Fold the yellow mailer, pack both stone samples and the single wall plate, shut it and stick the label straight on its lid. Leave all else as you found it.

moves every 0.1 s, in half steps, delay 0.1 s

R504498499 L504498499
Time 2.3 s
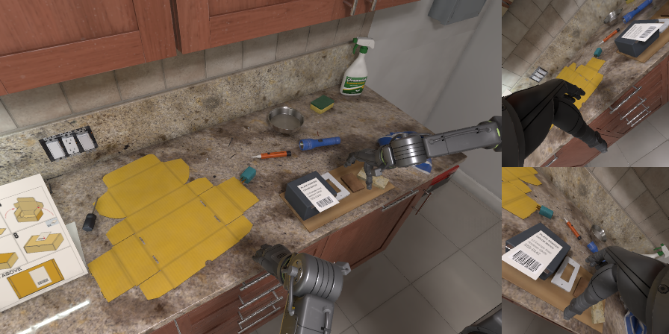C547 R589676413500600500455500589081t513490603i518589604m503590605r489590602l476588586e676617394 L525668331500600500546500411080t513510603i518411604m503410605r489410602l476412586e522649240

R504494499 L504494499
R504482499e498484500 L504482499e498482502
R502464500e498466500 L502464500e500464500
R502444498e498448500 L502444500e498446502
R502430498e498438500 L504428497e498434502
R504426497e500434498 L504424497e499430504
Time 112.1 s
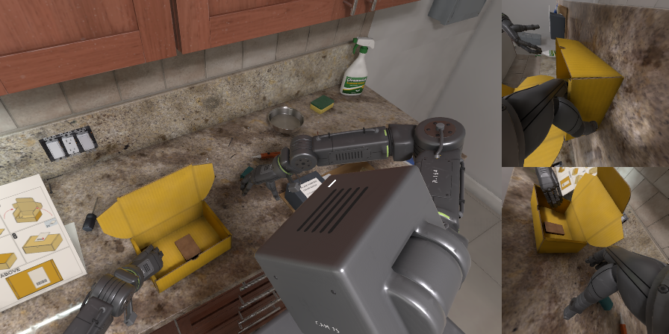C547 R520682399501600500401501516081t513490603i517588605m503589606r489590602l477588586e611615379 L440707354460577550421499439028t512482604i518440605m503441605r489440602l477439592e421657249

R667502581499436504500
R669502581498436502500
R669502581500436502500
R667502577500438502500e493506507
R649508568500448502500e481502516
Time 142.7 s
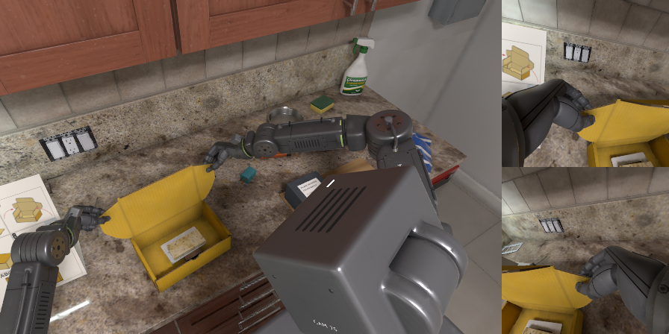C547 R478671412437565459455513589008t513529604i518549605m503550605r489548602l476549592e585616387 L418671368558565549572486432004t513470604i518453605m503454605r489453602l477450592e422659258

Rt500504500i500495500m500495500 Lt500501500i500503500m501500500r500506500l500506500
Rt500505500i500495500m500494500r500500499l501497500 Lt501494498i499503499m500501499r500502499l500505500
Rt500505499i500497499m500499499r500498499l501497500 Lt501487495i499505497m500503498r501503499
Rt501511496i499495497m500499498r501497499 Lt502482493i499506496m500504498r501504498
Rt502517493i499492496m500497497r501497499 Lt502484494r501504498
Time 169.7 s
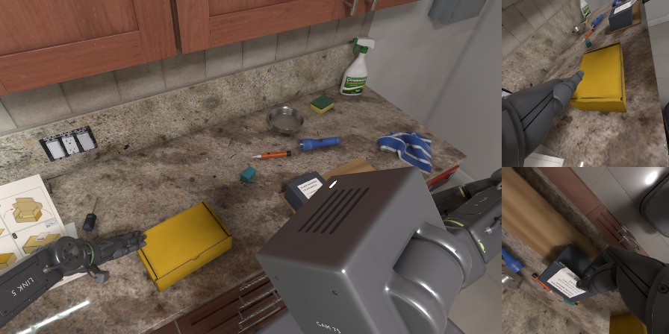C547 R569692398449507586503600494000t512533605i514545606m505537562r492534555l482533550e641615351 L435687343515598491469496405023t546412562i522381584m504371586r486381585l467398574e415604263

Rt502515494i503484493l501500498
R502494498m500500497r500500497
R502486498t502516494i503485494m500500497l501501498
R503474495t501515494r500500498l501500498e507490482
R503462493m500500497r500500498l500500498e510478478
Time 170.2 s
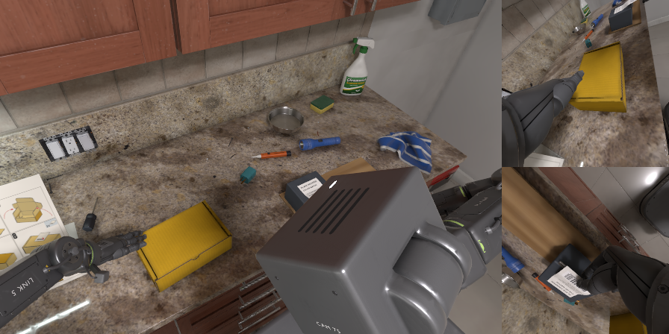C547 R569692398449507586503600494000t513534604i514542605m505537558r492534553l483533548e641615351 L435687343515598491469496405023t546412562i522381584m504371586r486381585l467398574e415604263

R504448491i503485493r500500498l500500498
R502442491
R501454494m500500498r500500498l500500498
hold
R500488498
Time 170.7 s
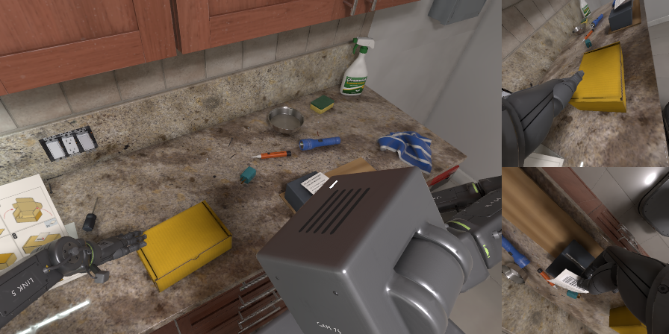C547 R570683397449507586503600494000t512535604i514542605m505537555r492533550l482533545e643609346 L435687343515598491469496405023t546412562i522381584m504371586r486381585l467398574e415604263

Rt503514495m500501498r500501499l500501499
hold
R502498498
R498496500
R476492513r500501499l500501499
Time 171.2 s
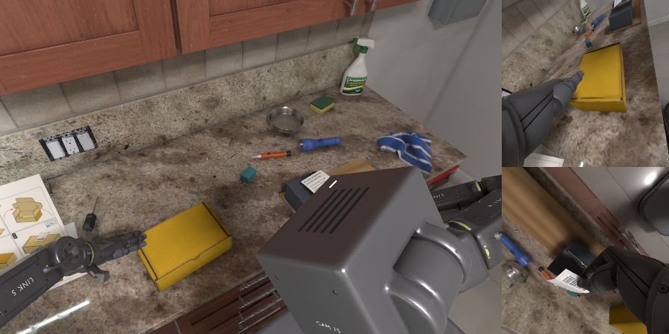C547 R570682398449507586503600494000t512535604i514543605m505538552r492534548l482534544e643608345 L435687343515598491469496405023t546412562i522381584m504371586r486381585l467398574e415604263

R446488528498500500500
R406484533494498499500
R374484531491498498500
R349486517489496496500r499501499
R337488499487496494500
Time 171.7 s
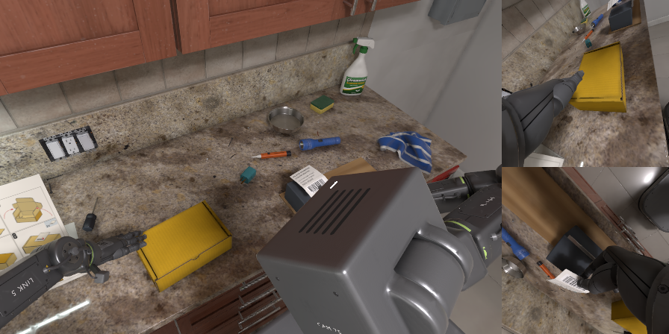C547 R559680402449508586504600492000t512535604i514543605m505538552r492535547l482535543e640615353 L435687343515598491469496405023t546412562i522381584m504371586r486381585l467398574e415604263

R335490477485494495500
R338490458485494495500
R348492448485494495500e358612579
R359494442487496494500e350566578
R366494437487496494500e339492588
